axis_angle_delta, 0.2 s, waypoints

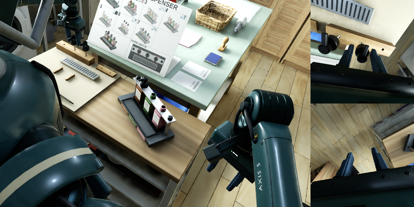R 359 -340 1075, 0 0 -100, 1 100 0, 46. L 487 551 892, 6 3 -100, -37 93 1, 42. Base. Camera 5 -396 1536, 57 46 -69, 73 -66 16

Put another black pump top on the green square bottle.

right position: 0.0 0.0 0.0
left gripper: 0.2
base: 0.0 0.0 0.0
